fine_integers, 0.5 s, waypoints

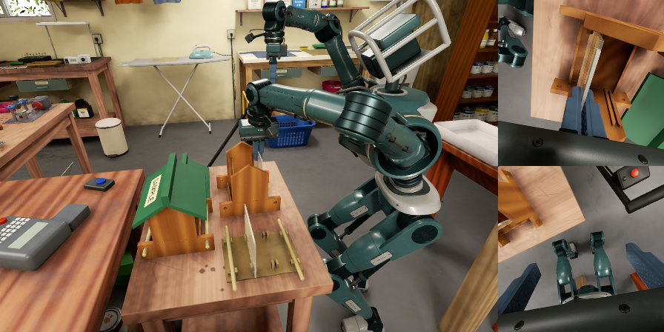R 409 -77 339, 0 0 -100, 0 -100 0, 110. L 451 165 158, 3 -13 -99, 97 24 0, 3. Base. Camera 412 920 560, 8 -86 -50, -100 -8 -2
40938,-7739,33888,-31404,9,-4,11000,45058,16509,15814,18724,23850,-1260,274,0,0,0

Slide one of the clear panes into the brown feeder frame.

40919,-7745,33879,-31405,9,-5,11000,45086,16495,11773,18719,23854,-1254,0,0,1,0
